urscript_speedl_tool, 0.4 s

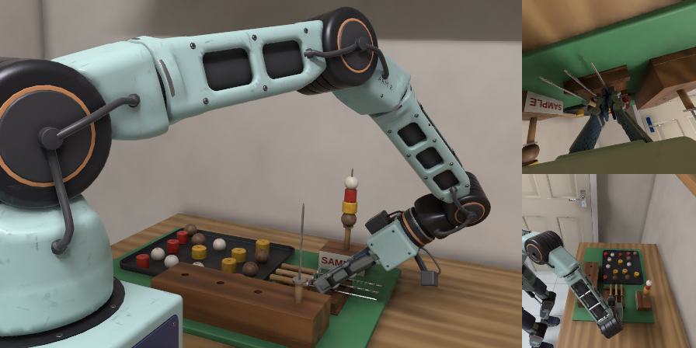R 132 387 861, -68 66 31, -41 0 -91, 3. Base. Camera 1256, 1 22 98, 100 -3 0

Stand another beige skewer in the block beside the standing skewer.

speedl(in_tool([-0.022, 0.000, -0.020, 0.00, 0.00, 0.00]), a=5)
rq_move(255)
set_base([0.000, 0.000, 0.000])
